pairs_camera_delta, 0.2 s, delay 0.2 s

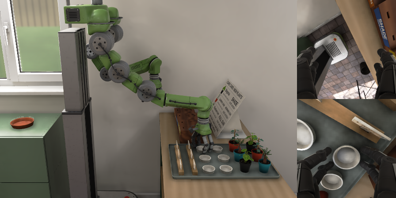R 292 267 1675, 1 95 31, -49 -27 83, 61, tips 18 -39 146, 18 38 147, -18 38 147, -18 -38 147. L 37 14 1973, 1 95 31, 86 15 -48, 126, tips 18 74 147, 18 -74 147, -18 -74 147, -18 74 147. Base. Camera 797, -1 -95 -31

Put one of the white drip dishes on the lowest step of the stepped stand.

R: position x=+0 y=+1 z=+1 rotation rx=+0.0 ry=+0.0 rz=-0.1 grip=-21 thumb thumb_x=+0 thumb_y=+12 thumb_z=+0 index index_x=+0 index_y=-12 index_z=+0 middle middle_x=+0 middle_y=-12 middle_z=+0 ring ring_x=+0 ring_y=+12 ring_z=+0 | L: position x=+0 y=+0 z=+0
